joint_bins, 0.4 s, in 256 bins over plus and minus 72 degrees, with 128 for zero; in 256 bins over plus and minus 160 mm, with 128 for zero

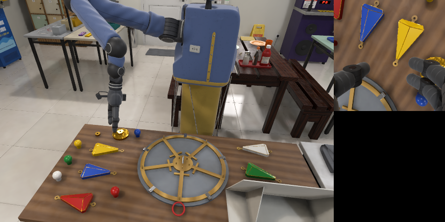R joints 126 51 -131 118 -64 -2 -57, 741 -353 176, 28 -4 -96, -84 -50 -22, 63, tips 0 -44 176, 15 41 178, -15 41 178. Torso joints 636. Base. Camera 1482 83 830, -80 -19 -57, -24 97 1

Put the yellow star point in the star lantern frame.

113 126 128 103 126 148 131 118 128 129 128 128 128 128 128 128 128 129 128 128 128
